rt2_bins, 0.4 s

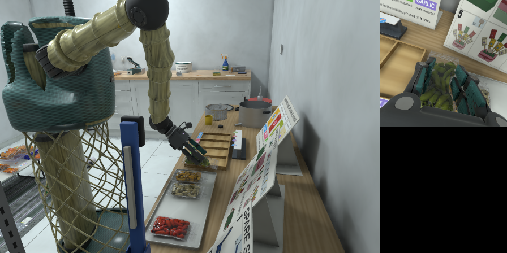R 620 -276 104, 72 -14 -68, -19 -98 0, 45. Camera 611 -1231 599, -2 94 -35, 100 1 -4

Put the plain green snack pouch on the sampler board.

0 155 215 123 129 128 125 154
